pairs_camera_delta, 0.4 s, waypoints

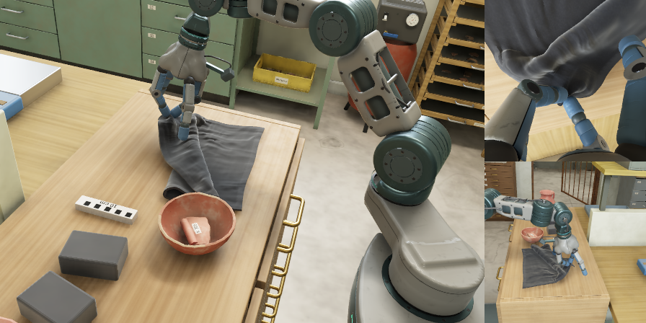R -160 -114 1001, -34 81 47, -86 -7 -51, 0, tips 0 -9 155, 97 0 156, 0 10 156, -97 0 156. Camera 578, 11 -80 -59

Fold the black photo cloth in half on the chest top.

position x=+34 y=+1 z=-5 rotation rx=-2.8 ry=-3.2 rz=+9.8 grip=+1 thumb thumb_x=+0 thumb_y=+21 thumb_z=-14 index index_x=+0 index_y=+0 index_z=+0 middle middle_x=+0 middle_y=-33 middle_z=-26 ring ring_x=+0 ring_y=+0 ring_z=+0
